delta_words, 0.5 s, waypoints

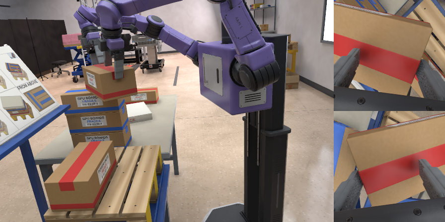R -299 137 1098, 19 94 -30, 47 -35 -81, 94. L -208 138 943, -17 94 30, 48 35 -81, 94. Base. Camera 565, -3 32 95, 100 9 0

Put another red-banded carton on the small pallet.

R right 19 up 7 near 30 tipnear 2 cw 2 tipright 1 L right 1 up 7 near 11 tipaway 2 cw 2 tipleft 2 B500500500
